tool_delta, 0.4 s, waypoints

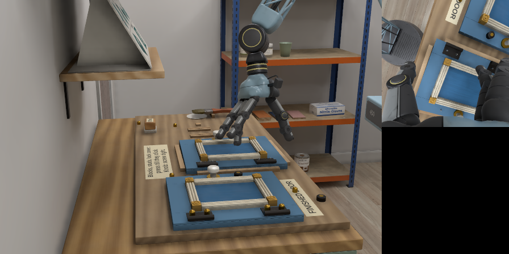R 203 412 1233, 8 94 -34, -91 -7 -41, 150, tips 0 -86 178, 30 123 159, 0 87 179, -30 125 157. Base. Camera 507, 0 30 95, 100 1 0

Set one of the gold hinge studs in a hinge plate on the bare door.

R503501500501499497503t500497498i500502498m500500499r500500500 B500500500
